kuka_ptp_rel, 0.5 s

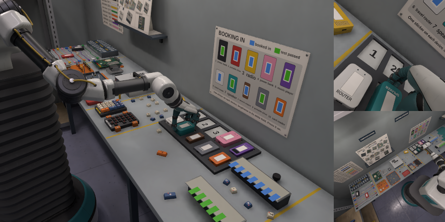R joints 18 47 66 48 -53 -7, 477 -607 35, 0 -1 -100, 98 -21 0, 77, tips 15 0 124, 24 92 126, 6 92 125, -10 43 56, -22 42 51. Torso joints 376. Base. Camera -220 -1253 634, 59 64 -49, 74 -68 1

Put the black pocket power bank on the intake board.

PTP_REL {A1 -0.17, A2 0.35, A3 0.65, A4 0.10, A5 -0.38, A6 0.47}
GRIP(92.1)
SET_thumb({thumb_x -0.3, thumb_y -6.8, thumb_z 0.2})
SET_index({index_x 0.1, index_y 6.5, index_z 0.2})
SET_middle({middle_x 0.1, middle_y 6.1, middle_z 0.2})
SET_ring({ring_x 0.2, ring_y -3.9, ring_z 6.7})
SET_little({little_x -0.4, little_y -2.2, little_z 5.2})
